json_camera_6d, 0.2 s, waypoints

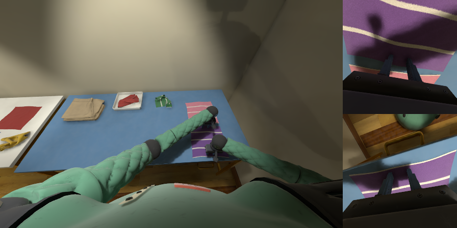R 291 295 852, 1 61 79, -100 0 1, 38. L 295 112 994, 1 61 79, -100 0 1, 36. Base. Camera 1668, 0 -61 -79
{"right": {"position": [0.291, 0.295, 0.852], "rotation": [-0.010, 0.789, -0.615, -1.000, -0.002, 0.014], "gripper": 0.038}, "left": {"position": [0.295, 0.112, 0.994], "rotation": [-0.010, 0.789, -0.615, -1.000, -0.003, 0.012], "gripper": 0.036}, "base": [0.000, 0.000, 0.000]}

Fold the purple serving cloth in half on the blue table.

{"right": {"position": [0.291, 0.298, 0.855], "rotation": [-0.011, 0.789, -0.615, -1.000, -0.003, 0.014], "gripper": 0.035}, "left": {"position": [0.296, 0.115, 0.997], "rotation": [-0.010, 0.788, -0.615, -1.000, -0.003, 0.013], "gripper": 0.036}, "base": [0.000, 0.000, 0.000]}
